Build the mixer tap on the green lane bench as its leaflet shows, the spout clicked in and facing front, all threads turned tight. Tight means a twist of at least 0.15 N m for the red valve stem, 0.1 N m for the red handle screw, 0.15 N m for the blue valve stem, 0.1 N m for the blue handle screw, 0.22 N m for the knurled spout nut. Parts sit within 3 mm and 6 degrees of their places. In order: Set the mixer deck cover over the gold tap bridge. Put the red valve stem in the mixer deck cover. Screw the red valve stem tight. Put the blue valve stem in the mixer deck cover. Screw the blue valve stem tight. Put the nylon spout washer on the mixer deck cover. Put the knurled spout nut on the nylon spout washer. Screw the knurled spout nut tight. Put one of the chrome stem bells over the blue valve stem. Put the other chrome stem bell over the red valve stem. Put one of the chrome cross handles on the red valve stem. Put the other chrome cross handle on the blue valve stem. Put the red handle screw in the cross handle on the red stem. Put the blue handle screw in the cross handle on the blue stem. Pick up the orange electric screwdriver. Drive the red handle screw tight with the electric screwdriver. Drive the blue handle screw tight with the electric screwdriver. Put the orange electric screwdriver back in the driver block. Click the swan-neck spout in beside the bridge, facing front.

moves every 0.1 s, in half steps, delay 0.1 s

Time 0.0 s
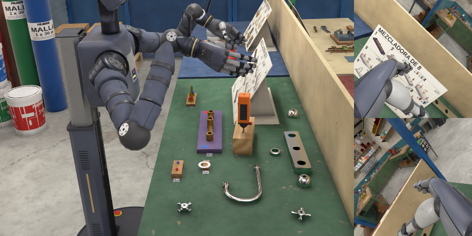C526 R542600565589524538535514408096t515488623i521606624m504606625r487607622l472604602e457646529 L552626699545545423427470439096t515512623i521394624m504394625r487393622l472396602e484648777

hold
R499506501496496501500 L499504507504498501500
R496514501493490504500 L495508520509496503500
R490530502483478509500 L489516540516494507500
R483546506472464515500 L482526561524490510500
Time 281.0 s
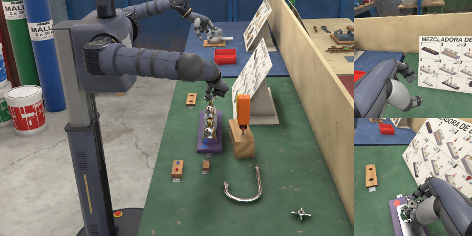C526 R522680671470590530571500571009t515531624i516564625m507545563r490543556l478542551e500609567 L524639762519587454408500461038t515479624i523426625m506427626r490459566l479461560e415616791

R499506499
hold
R499504499
hold
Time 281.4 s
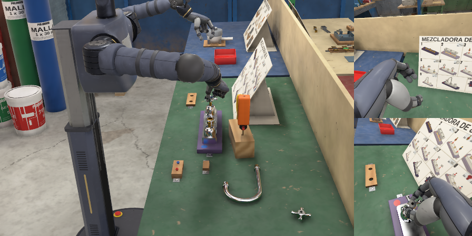C526 R522681671470590531571499571008t516531624i516564625m507545563r490543556l478542551e500610567 L524638762519587454408500461038t515479624i523426625m506427626r490459566l479461560e415616791

hold
R499498499
R499492499
R500488500
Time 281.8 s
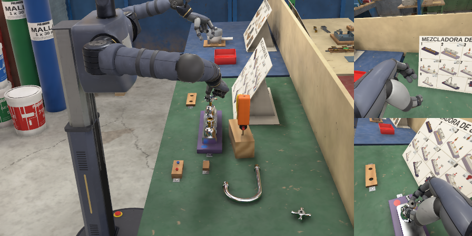C526 R522681671470590530571500571008t516531624i516564625m507545563r490543556l478542551e500610567 L524639762519587454408500461038t515479624i523426625m506427626r490459566l479461560e415616791

R500486500
R499490499
hold
R500498500
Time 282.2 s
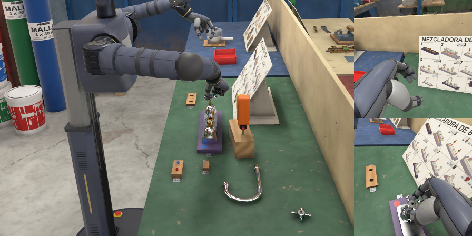C526 R522679671470590530571500571008t516531624i515564625m507545563r490543556l478542551e500609566 L524638762519587454408500461038t515479624i523426625m506427626r490459566l479461560e415616791

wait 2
R500502503
R500504503
R500506503
R500506500
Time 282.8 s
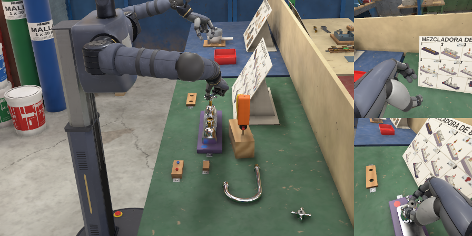C526 R522679672470590530571500571008t516531624i515564625m507545563r490543556l478542551e500609567 L524638762519587454408500461038t515479624i523426625m506427626r490459566l479461560e415616791

R499506499
R499508499
R500508500
R500506500
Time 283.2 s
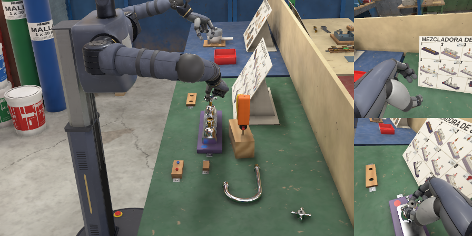C526 R522681672470590530571500571008t516531624i515564625m507545563r490543556l478542551e500610567 L524638762519587454408500461038t515479624i523426625m506427626r490459566l479461560e415616791

R500504500497500500500
hold
R500502500500500500500
hold
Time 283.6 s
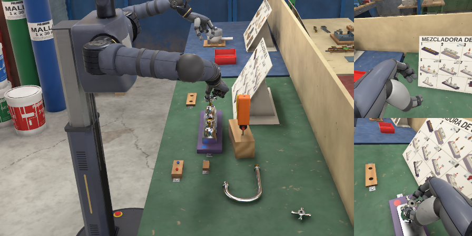C526 R522681672470591530571500571008t516531624i515564625m507545563r490543556l478542551e500610567 L524638762519587454408500461038t515479624i523426625m506427626r490459566l479461560e415616791

hold
R500498500
R500492500
R500486500e501482501
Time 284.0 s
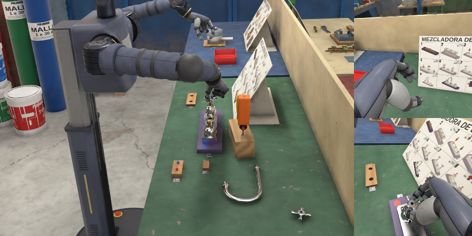C526 R522681672470591530571500571008t516531624i515564625m507545563r490543556l478542551e500610567 L524639762519587454408500461038t515479624i523426625m506427626r490459566l479461560e415616791

R500484500e500484500
R499490499
hold
hold
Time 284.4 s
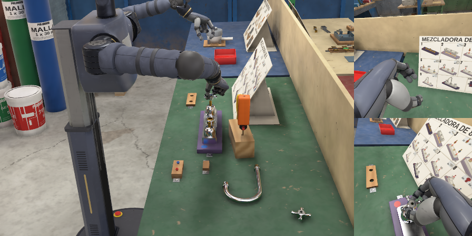C526 R522679672470591530571500571008t516531624i515564625m507545563r490543556l478542551e500608567 L524638762519587454408500461038t515479624i523426625m506427626r490459566l479461560e415616791

hold
R499502499
R497504497
R497506497
R500508497
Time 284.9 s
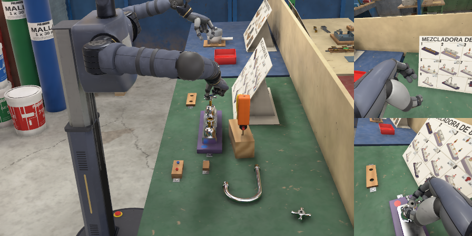C526 R522679671470590530571500571008t516531624i515564625m507545563r490543556l478542551e500608567 L524639762519587454408500461038t515479624i523426625m506427626r490459566l479461560e415616791

R501508499
R500508500
R499506501
R499506499
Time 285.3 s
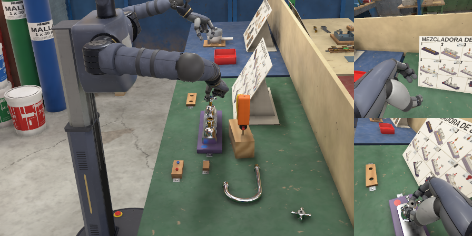C526 R522681671470590530571500571008t516531624i515564625m507545563r490543556l478542551e500609567 L524639762519587454408500461038t515479624i523426625m506427626r490459566l479461560e415616791

R499506499
Rt499512497
hold
hold
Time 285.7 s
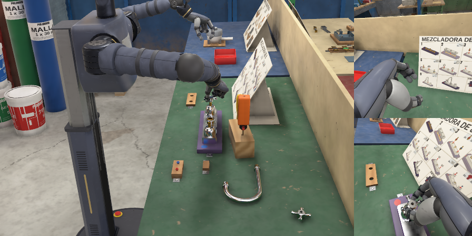C526 R522681671470590530571500571008t515531624i516563625m507545563r490543556l478542551e500610567 L524638762519587454408500461038t515479624i523426625m506427626r490459566l479461560e415616791

R500498500
R500492500
R500488500
R500484500
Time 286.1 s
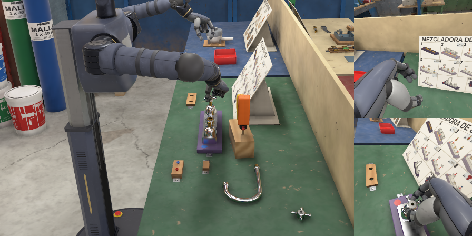C526 R522680671470591530571500571009t514531624i516563625m507545563r490543556l478542551e500609567 L524639762519587454408500461038t515479624i523426625m506427626r490459566l479461560e415616791

Rt503512497
hold
hold
R500502503
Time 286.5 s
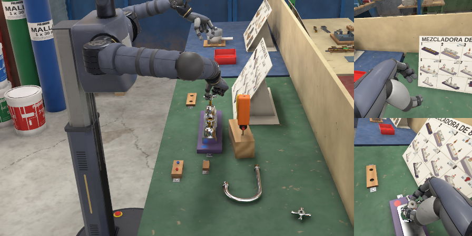C526 R522679671470591530571500571009t515530624i516563625m507545563r490543556l478542551e500608566 L524638762519587454408500461038t515479624i523426625m506427626r490459566l479461560e415616791

R499504504
R500506503
R500506500
R499506499
